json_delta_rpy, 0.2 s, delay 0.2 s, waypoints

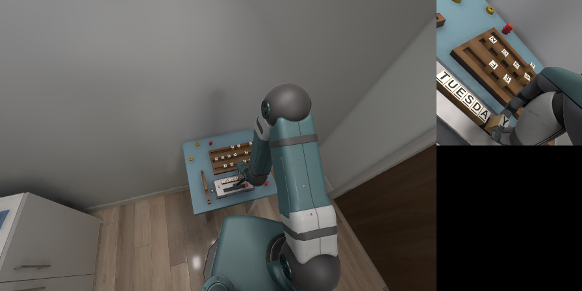R 402 169 60, -2 -7 -100, 87 48 -5, 6, tips 16 31 124, 17 58 125, 6 45 62. Base. Head 14 56. Camera 9 191 899, 54 14 -83, 25 -97 0

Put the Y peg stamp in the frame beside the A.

{"arm": {"position": {"x": 2.7, "y": -1.5, "z": -3.9}, "rotation": {"roll": 1.8, "pitch": -0.5, "yaw": -2.4}, "grip": 0.00, "thumb": {"thumb_x": 2.9, "thumb_y": 12.9, "thumb_z": -4.0}, "index": {"index_x": 0.6, "index_y": -13.0, "index_z": -5.0}, "middle": {"middle_x": -0.1, "middle_y": -1.0, "middle_z": 0.7}}, "head": {"pan": 0.6, "tilt": 0.0}}
